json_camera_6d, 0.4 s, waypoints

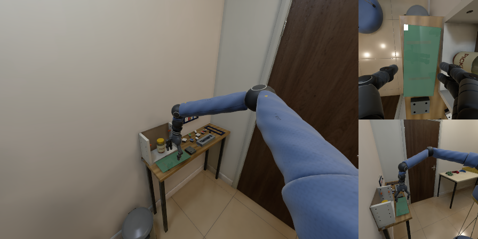R -41 257 925, -12 89 44, -60 -41 68, 99, tips 0 -61 177, 15 61 178, -15 59 178. Base. Camera 730, 0 -91 -42
{"arm": {"position": [-0.041, 0.257, 0.925], "rotation": [-0.791, 0.184, -0.583, -0.600, -0.415, 0.684], "gripper": 0.099, "thumb": [0.000, -0.061, 0.177], "index": [0.015, 0.061, 0.178], "middle": [-0.015, 0.059, 0.178]}, "base": [0.000, 0.000, 0.000]}

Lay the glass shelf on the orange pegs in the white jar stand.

{"arm": {"position": [-0.034, 0.260, 0.925], "rotation": [-0.791, 0.255, -0.556, -0.612, -0.329, 0.720], "gripper": 0.099, "thumb": [0.000, -0.062, 0.177], "index": [0.015, 0.061, 0.178], "middle": [-0.015, 0.059, 0.178]}, "base": [0.000, 0.000, 0.000]}
